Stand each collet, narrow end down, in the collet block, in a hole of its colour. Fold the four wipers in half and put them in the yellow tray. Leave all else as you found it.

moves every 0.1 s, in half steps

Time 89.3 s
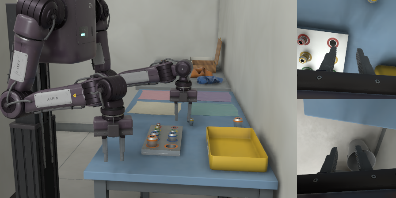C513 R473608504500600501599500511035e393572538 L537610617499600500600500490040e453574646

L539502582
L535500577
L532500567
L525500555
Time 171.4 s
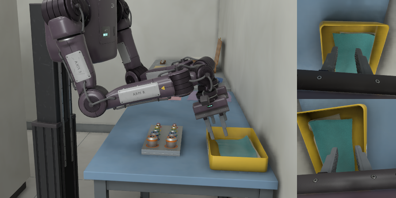C513 R556602540529596496406530515034e453571540 L566602584529596496594470486034e487571648

R419498528504508518500 L426496526504508518500e475508513
R418498526505510520500 L426496526504508518500e476506515
R417496529505508520500e464508523 L426496524505508520500
R417496529503508520500e464506519 L426496526505508520500
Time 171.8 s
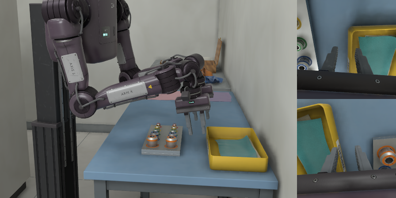C513 R539601546516599498404516522034e444574547 L550601590515599497596484479034e480573652

R423496527503508520500e467504522 L430496524504508518500
R430496524504508518500 L438496522503508516500
R440498521505506513500 L447496518505508513500
R453498516504504511500 L457498515504506511500
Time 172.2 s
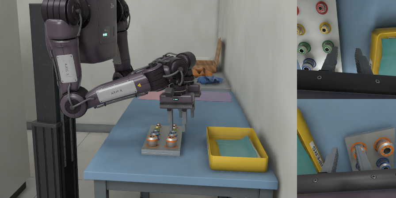C513 R523600551504600500404504527034e436574551 L536601594504600499596496473034e473574655

R468498511501504508500 L471498508503502508500
L488498502501500504500
hold
hold
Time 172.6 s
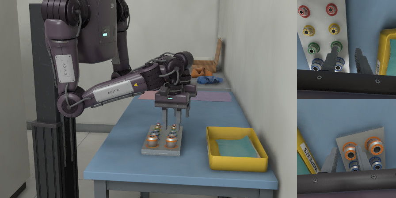C513 R519600552500600500404500529034e434574552 L532600595500600500596500472034e472574655

L498500501
hold
hold
hold
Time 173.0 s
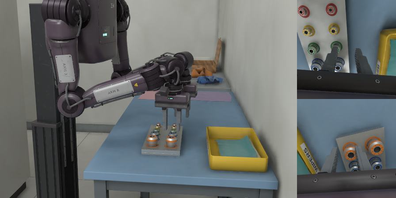C513 R519600552500600500404500529034e434574552 L532601596500600500596500472034e471574655

L497500499
hold
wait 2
B500502500
B499505501
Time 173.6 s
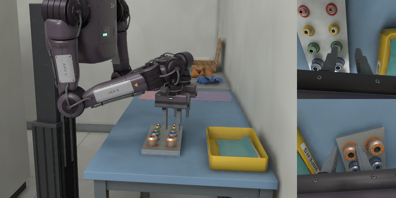C513 R519600552500600500404500529034e434574552 L532601595500600500596500472034e472574655

B498510503
L498498505 B497516504
B496522505
B495526506
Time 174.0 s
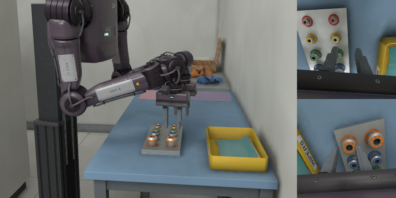C513 R521600560500600500404500528034e436574559 L533601603500600500596500473034e471574663

B494531508
B494536509
B493540509
B492544510
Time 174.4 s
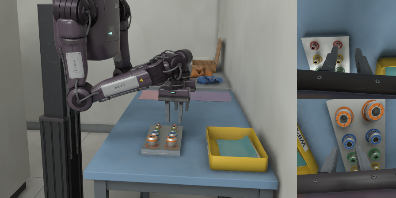C513 R524600578500600500403500525034e438574575 L535601622500600500597500475034e472574679

B491548512
R497498503500500500500 B490552513
B489555513
B489558514
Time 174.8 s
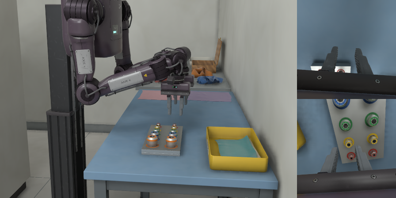C513 R527600605500600500402500522034e442574599 L536601649500600500598500479034e471574704

B489560515
B488562515
B487564515
B487565516
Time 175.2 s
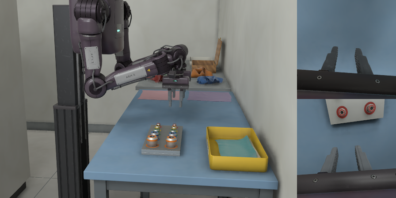C513 R529600638500600500401500517034e445574627 L537601682500600500599500483034e469574734

B488566516
B488567516
B487567516
B487566516
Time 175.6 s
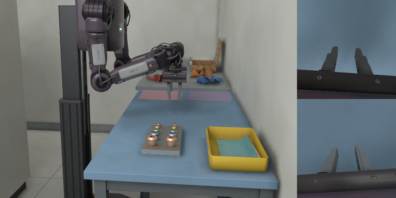C513 R531600673500600500401500512034e446574658 L536601718500600500599500488034e465574766

B487564516
B488563515
B488561515
B489560514
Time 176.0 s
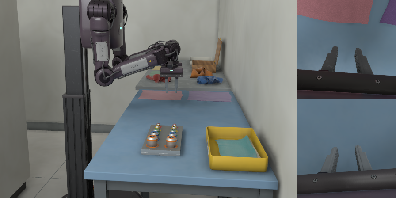C513 R529600707500600500400500507034e446574688 L532601752500600500600500493034e460574796

B489557514
B490554513
B491550512
B491546511
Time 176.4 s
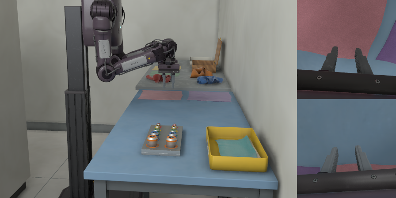C513 R528600736500600500400500503034e446574713 L529601781500600500600500497034e455574822

B492543510
B493539509
B494534508
B494529508
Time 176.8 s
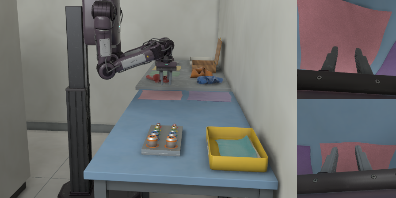C513 R526600756500600500400500500034e444574731 L526601801500600500600500500034e450574840

B495524506
B497519504
B498514503
B498508502
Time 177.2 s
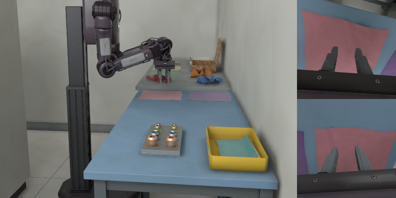C513 R524600766500600500400500499034e443574740 L523601811500600500600500502034e448574850

hold
hold
hold
hold
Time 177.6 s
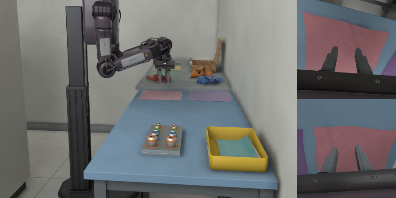C513 R524600767500600500400500499034e443574741 L523601812500600500600500502034e447574850

hold
hold
R491514503500504500500 L497514503500504500500
R484532503500508500500 L497532503500508500500
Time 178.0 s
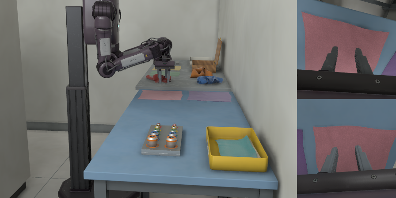C513 R524601767500600500400500500034e442574741 L523602812500600500600500501034e447575850

R479548505500510500500 L497546503500512500500
R477556508499512498500 L498556505500512500500
R479560505499512498500 L498560505499512498500
R482558504500510500500 L497558503499512498500
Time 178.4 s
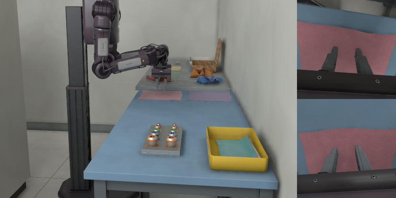C513 R519614768500600500400500509034e437575734 L523614813500600500600500491034e442575849

R487546505500508500500 L499544503
R492532503 L499530503500502500500
R496522501 L498520501
R498514501 L498514501
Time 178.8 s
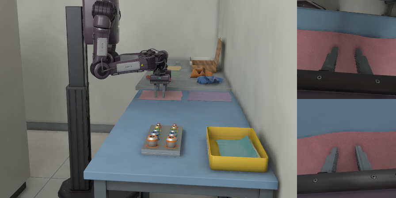C513 R518622769500600499401500512034e436575731 L523622814500600500599500488034e440575847

R497508499 L498508501
R497506499 L497506499
L497504499
R497506499 L497504499
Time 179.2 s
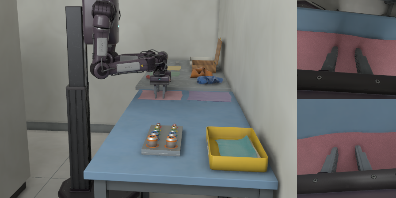C513 R518623769500600500401500512034e436575731 L523623814500600500599500488034e439575847

hold
hold
R497506499500500500495 L497506499500500500495
hold
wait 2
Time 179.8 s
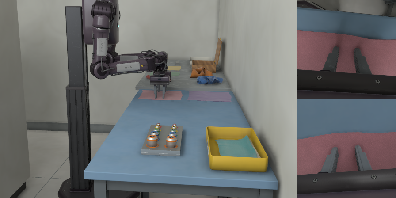C513 R517623769500600500401500512030e436575732 L523623814500600500599500488030e440575847

hold
hold
R502506499500500500496 L499504498500500500495
hold
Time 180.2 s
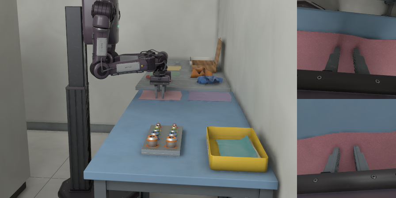C513 R518623769500600500401500512026e436575732 L523623814500600500599500488026e440575847

hold
hold
R499506498500498500495 L500504500500500500495
hold
hold
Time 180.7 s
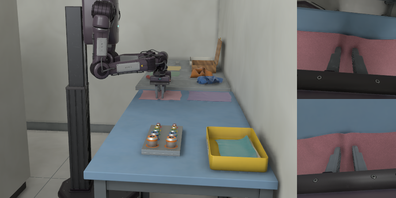C513 R518623769500600500401500512022e436575732 L523623814500600500599500488022e440575847

hold
R499506498500500500495 L497504499500500500496
hold
hold
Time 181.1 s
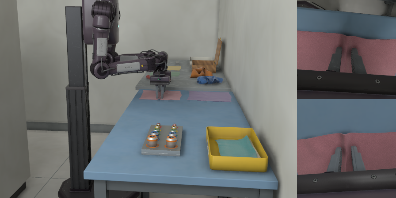C513 R518623769500600500401500512018e436575732 L523623814500600500599500488019e440575847

hold
R497506499499500498495 L498506501500500500495
hold
hold
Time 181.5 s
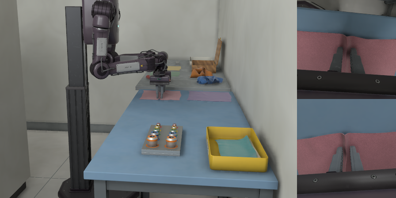C513 R518623769501600500401501512014e436575731 L523623814500600500599500488015e440575847

hold
R499506498500500500493 L498504501500500500493
R499506498500500500493 L498504501500500500493
R499506498500500500495 L498506501500500500495
hold
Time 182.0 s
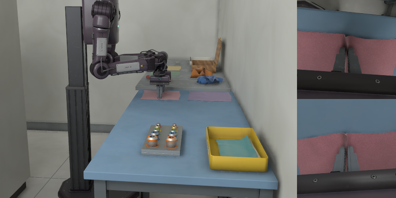C513 R518623769500600500401500512004e436575732 L523623814500600500599500488006e440575847

hold
hold
hold
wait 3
R501492497 L500492500
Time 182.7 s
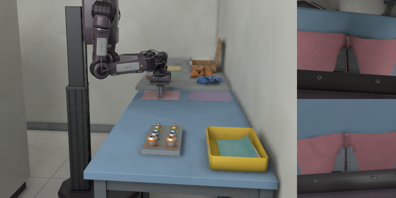C513 R518623769500600500401500512002e436575732 L523623814500600500599500488002e440575847

R504476499 L500476500
R504456501498498494500 L504458499500498494500
R504444499497496486500 L504448499500494487500
R506440498498494482500 L504444499499494484500
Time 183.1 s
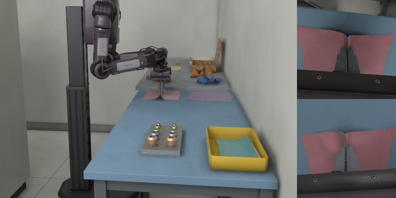C513 R519615769505600499401506510002e436575730 L524615814505600500599495490002e440575850

R508442499500492481500 L506444498498494482500
R512444498500492481500 L508446499500492481500
R516444499498494482500 L513448500500492481500
R525446498498494482500 L516448499498492482500
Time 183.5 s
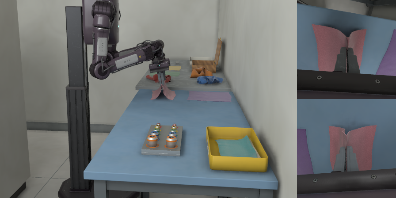C513 R522602769520598499402520505002e437575726 L526603813519598500598481495002e441574857

R530448496500492481500 L520448497498492482500e526494531
R535452496500494483500 L522450497500494481500
R539454495499494484500 L527452497500494483500
R540458494499496490500 L530454496499496490500
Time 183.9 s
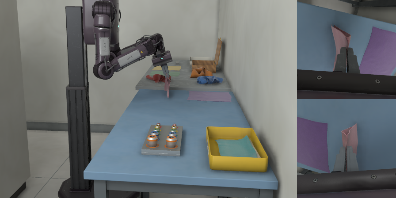C513 R530591768533595500405533499002e442575724 L532592813533595501595467501002e447572863

R540462493 L530456494
R536466494 L528462495
R532468495 L526466495
R524474496 L520472495
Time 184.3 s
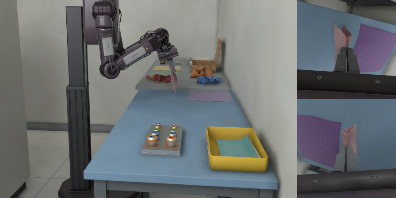C513 R539583767534594500406534499002e450575731 L539584812534594500594466502002e455572858

R516480497 L512478498
R508488497 L504488499
L500496500
hold
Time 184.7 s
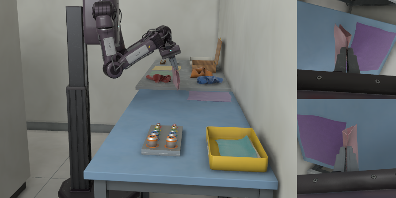C513 R541581766534594500406534499002e453574733 L541581811534594500594466502002e458572857

R498500501
hold
hold
R497500499
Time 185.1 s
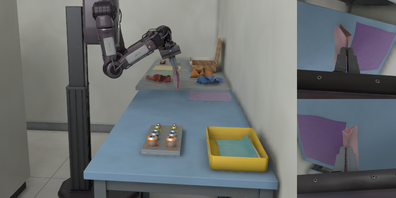C513 R541581766534594500406534499002e453574733 L541581811534594500594466502002e458572857

L499500498
hold
L497498499
hold
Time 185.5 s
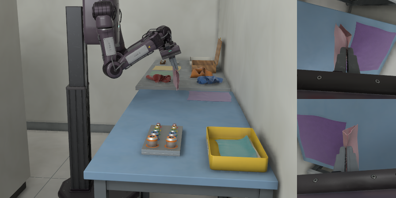C513 R541581766534594500406534499002e452574733 L541581811534594500594466502002e458572857

hold
hold
hold
hold
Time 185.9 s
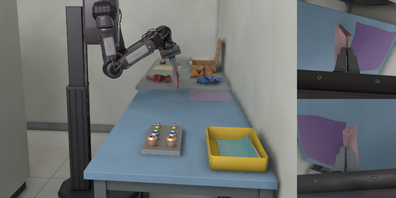C513 R541581766534594500406534499002e452574733 L541581811534594500594466502002e458572857

hold
B500498499
B501493498
R499498496 B503487498
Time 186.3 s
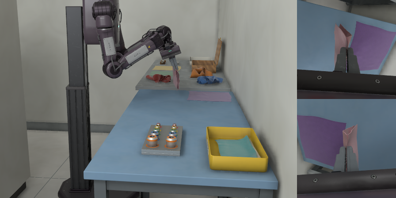C513 R541581765534594500406534499002e452574731 L541581810534594500594466501002e458572855

B504482496
B504477494
B505471493
B506466493
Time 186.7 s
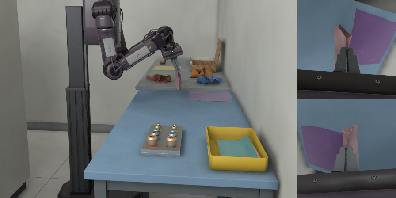C513 R543581753534594499406534501002e454574721 L544581798534594499594466500002e461572845

B507462492
B508457490
B509453489
R499500496 B509449488
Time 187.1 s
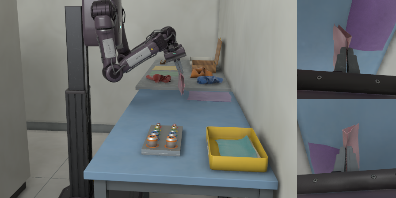C513 R546581731534594498406534503002e455574701 L547581776534594498594466497002e467572825

B509446488
B510442487
B511439486
B511437486
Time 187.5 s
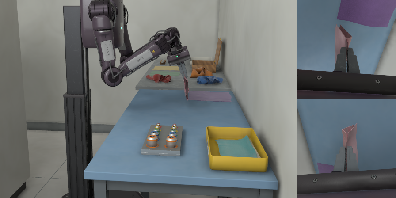C513 R548581700534594497406534507002e456574675 L551581745534594497594466493002e473572798

B511435485
B512434485
B512433485
B512433485
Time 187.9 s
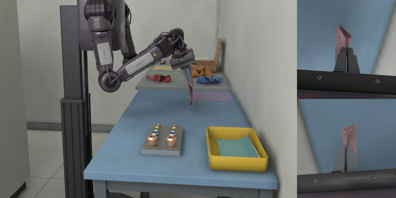C513 R549581665533594495407534512002e456574644 L554581709533594496593466489002e478572766

B512433484
B512433484
B512433485
B511435485
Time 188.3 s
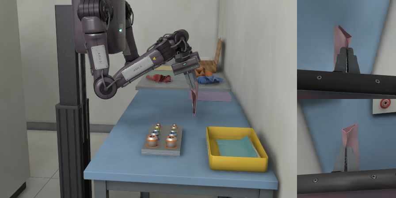C513 R548581629533594494407534516002e455574612 L556581673533594494593466484002e483572733

B511437485
B511439486
B511441487
B510444488
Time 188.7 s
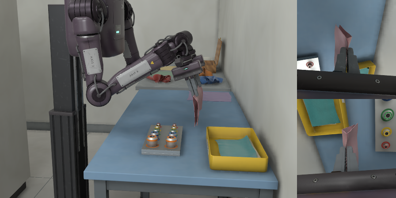C513 R546581596533594492408534520002e452574583 L556581640533594493592466480002e485572703

B509448488
B508452489
B508456490
B507461491
